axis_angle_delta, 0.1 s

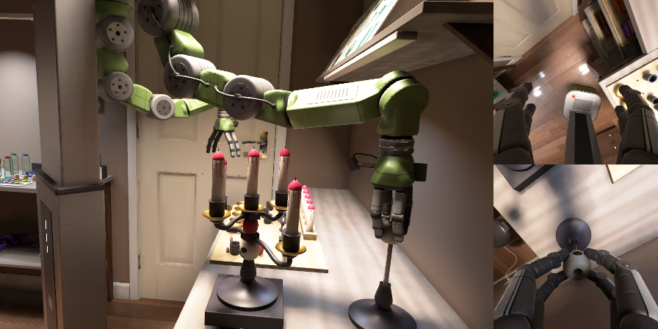R 283 -723 992, 6 -3 -100, 96 27 5, 21, tips 18 -17 146, 18 20 146, -18 21 146, -18 -18 146. L 547 180 1011, 0 0 -100, 17 -99 0, 126, tips 18 74 147, 18 -74 147, -18 -74 147, -18 74 147. Base. Camera -344 -1014 1217, 64 75 -17, 76 -65 4

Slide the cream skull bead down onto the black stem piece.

right position: 0.0 0.1 -3.1; gripper: 0.6; thumb: 0.0 0.2 0.0; index: 0.2 -0.5 -0.1; middle: 0.2 -0.4 -0.1; ring: 0.2 0.6 -0.2
left position: 0.0 0.0 0.0
base: 0.0 0.0 0.0
